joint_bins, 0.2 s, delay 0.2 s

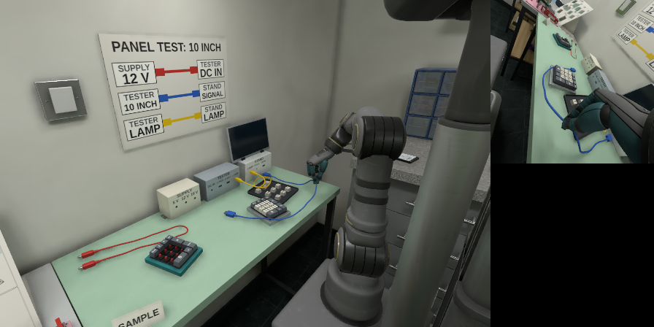R joints 62 0 1 106 35 87 -112, 291 -211 82, 0 0 -100, 69 72 0, 0, tips 13 35 105, 15 42 105, 5 38 52. Torso joints 337. Base. Camera -71 523 481, 63 -67 -39, -73 -68 -2

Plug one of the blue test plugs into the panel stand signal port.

128 132 127 135 129 119 121 0 128 128 128 128 128 128 128 128 128 128 128 128 128
